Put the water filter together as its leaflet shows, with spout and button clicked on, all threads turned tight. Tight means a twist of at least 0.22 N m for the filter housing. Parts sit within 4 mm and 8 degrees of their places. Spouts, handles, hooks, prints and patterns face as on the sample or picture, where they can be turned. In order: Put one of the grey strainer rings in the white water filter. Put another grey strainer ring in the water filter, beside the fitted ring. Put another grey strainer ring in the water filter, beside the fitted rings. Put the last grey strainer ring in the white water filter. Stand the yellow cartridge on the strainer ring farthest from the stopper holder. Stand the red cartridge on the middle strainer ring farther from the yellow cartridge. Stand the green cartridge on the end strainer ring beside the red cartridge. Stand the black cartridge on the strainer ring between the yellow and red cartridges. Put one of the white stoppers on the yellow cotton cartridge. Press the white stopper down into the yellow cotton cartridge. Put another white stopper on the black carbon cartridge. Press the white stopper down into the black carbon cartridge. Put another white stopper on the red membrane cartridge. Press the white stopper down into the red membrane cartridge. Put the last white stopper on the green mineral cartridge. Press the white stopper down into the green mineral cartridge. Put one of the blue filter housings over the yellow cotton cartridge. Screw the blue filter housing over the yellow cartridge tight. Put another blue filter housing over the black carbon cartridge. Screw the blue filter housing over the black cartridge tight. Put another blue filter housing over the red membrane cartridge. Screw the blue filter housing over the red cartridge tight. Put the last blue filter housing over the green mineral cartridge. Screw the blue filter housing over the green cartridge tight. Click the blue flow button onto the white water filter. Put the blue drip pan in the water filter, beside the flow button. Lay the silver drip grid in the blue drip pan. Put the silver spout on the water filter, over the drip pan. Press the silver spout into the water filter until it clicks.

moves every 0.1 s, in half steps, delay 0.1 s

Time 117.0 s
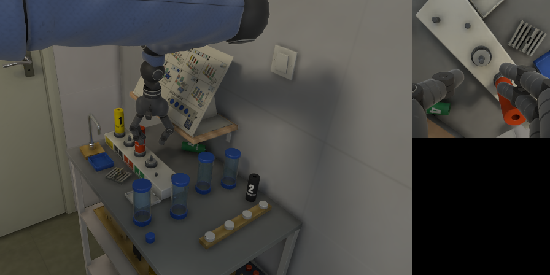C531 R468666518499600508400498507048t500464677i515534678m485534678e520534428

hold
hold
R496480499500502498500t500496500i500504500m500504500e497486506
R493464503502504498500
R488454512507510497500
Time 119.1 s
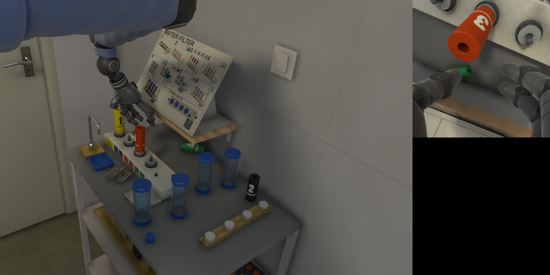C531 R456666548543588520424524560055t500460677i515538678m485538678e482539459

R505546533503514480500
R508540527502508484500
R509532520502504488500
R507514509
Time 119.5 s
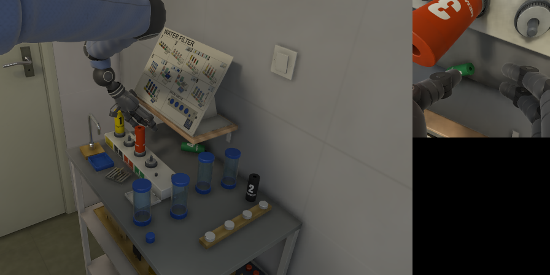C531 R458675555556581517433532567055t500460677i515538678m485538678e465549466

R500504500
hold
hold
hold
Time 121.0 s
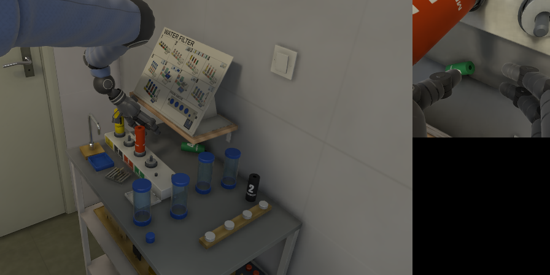C531 R461680558562576518436537568055t500460677i515538678m485538678e459553468

R519520511502496484500
R523518511502494484500
R521516511502494484500
R521514511502494484500
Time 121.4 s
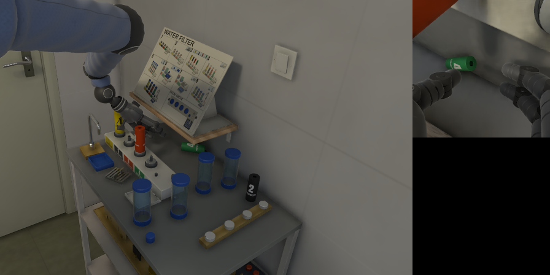C531 R466685561570569521438543566055t500460677i515538678m485538678e452559468

R519514511502494484500
R516512513504494484500
R516512513504494486500
R516510513502494484500e473544492
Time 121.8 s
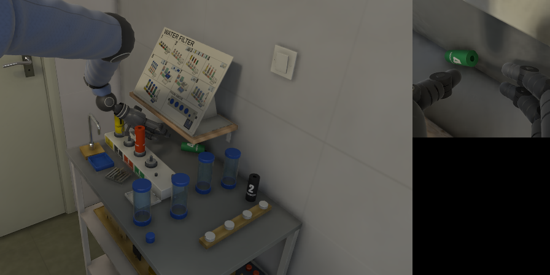C531 R471688564576560525441548564055t500460677i515538678m485538678e446564469

R516508513502494484500e475548490
R516508513504494486500e475546492
R518506513504494486500e479538491
R518502515504494486500e479538491
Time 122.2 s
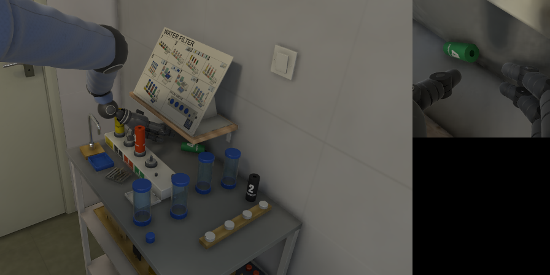C531 R475690567581552529443553563055t500460677i515538678m485538678e442572467

R520500515504494486500e483538489
R522496515504496486500e483532489
R524496514501496490500e498530488
R527498512501494492500e510526487
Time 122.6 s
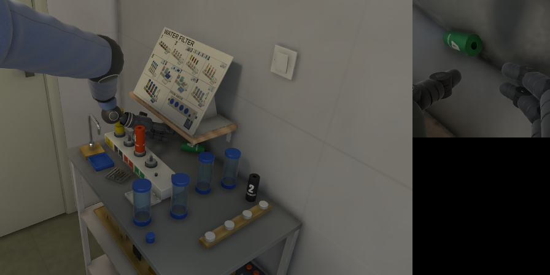C531 R480691571584544532447557562055t500460677i515538678m485538678e440578465

R533496507501496494500
R532498503501496496500
R532496503502498498500
R530496502
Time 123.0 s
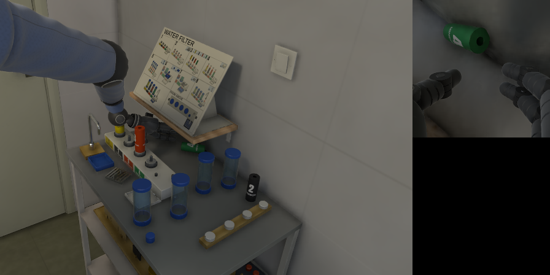C531 R487691573585541534447559561055t500460677i515538678m485538678e443580464

R528494504504502501500
R526496504506502501500
R522496501506504501500
R518496501506504499500
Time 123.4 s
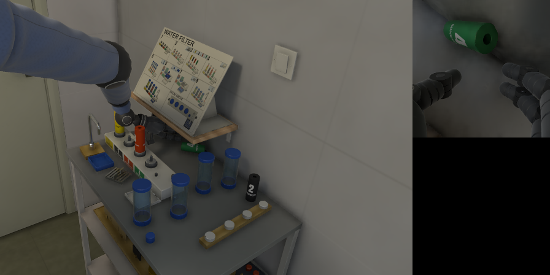C531 R493691574585540534448557564055t500460677i515538678m485538678e445580463

R512498500508506499500
R510498498508506499500
R508496497508506501500
R508496497508506501500
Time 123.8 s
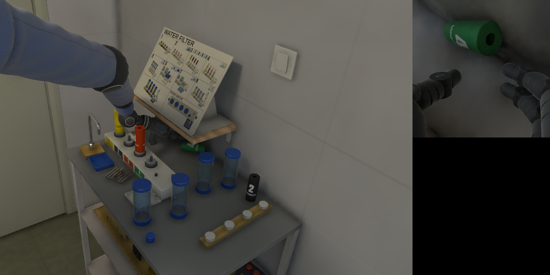C531 R497691574587538532451554569055t500460677i515538678m485538678e443583462

R505498495508506501500
R503498492510506501500
R503498492510506501500
R505498493508506503500
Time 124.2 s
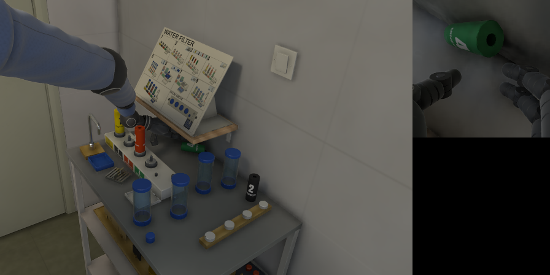C531 R498691574588537531453548574055t500460677i515538678m485538678e442584462

R503498492508506503500
R503496492508508501500
R501496490508508501500
R501494490508508503500
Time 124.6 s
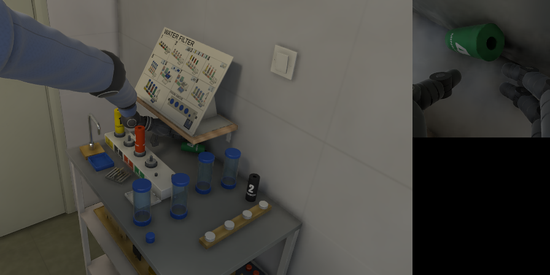C531 R500692573588537528457543579055t500460677i515538678m485538678e441586461

R503494490510508503500
R501498490510508503500
R501496490508506501500
R501496490508506501500
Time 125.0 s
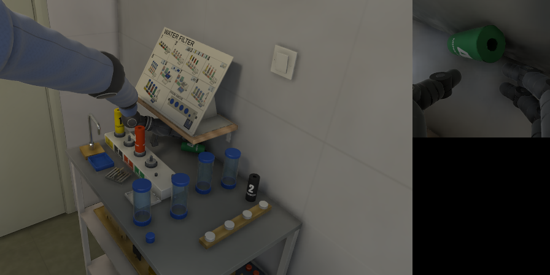C531 R501692571589538526460537584055t500460677i515538678m485538678e441587461

R500496488508508501500
R500496488508508503500
R498496490508508503500
R501494490508508501500
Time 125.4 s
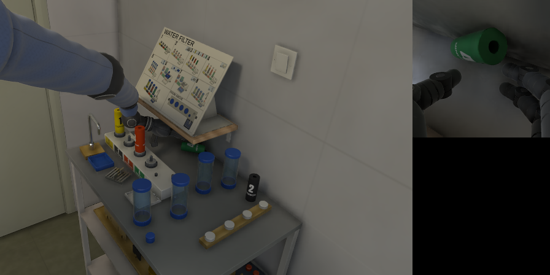C531 R501692570590538523464531588055t500460677i515538678m485538678e440587461

R498496488510508501500
R500494488510508501500e480510499
R500494488508508501500e476512498
R499494490508508501500e476512498
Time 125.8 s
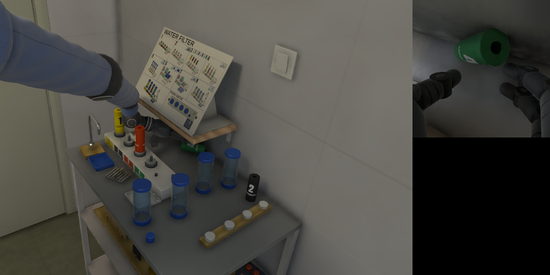C531 R502692568590537521469525592055t500460677i515538678m485538678e440588461

R502494488508508501500e480512499
R499496490508508501500e478510499
R498496490508508501500e476510498
R498494490508508501500e476510498
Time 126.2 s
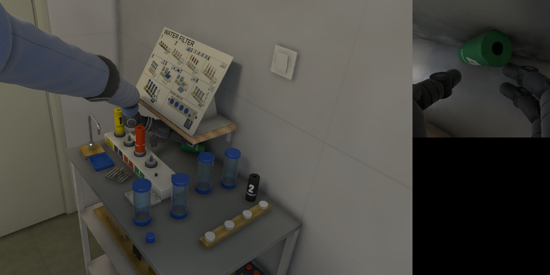C531 R502692567591537517474519595055t500460677i515538678m485538678e438589460

R498496490508508503500
R497496492508508503500
R497498493508508503500e492508499
R495498493505506505500
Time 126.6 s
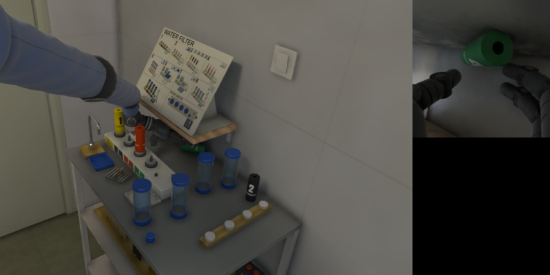C531 R502692565591538514479513597055t500460677i515538678m485538678e436590460

R499496492504504503500
hold
hold
hold
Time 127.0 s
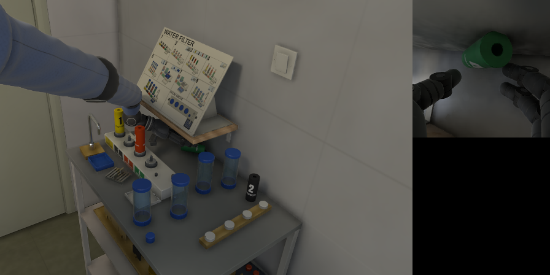C531 R502693565591539513482511598055t500460677i515538678m485538678e437590460

hold
hold
R497492493
R497490493
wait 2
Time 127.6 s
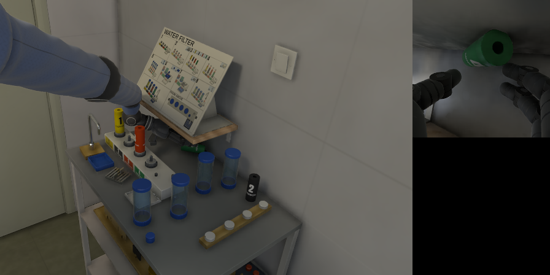C531 R502692565591539513481511598055t500460677i515538678m485538678e438589460

R497498493502502502500
R497500493503504505500
R497502492505506507500
R497502492503504507500
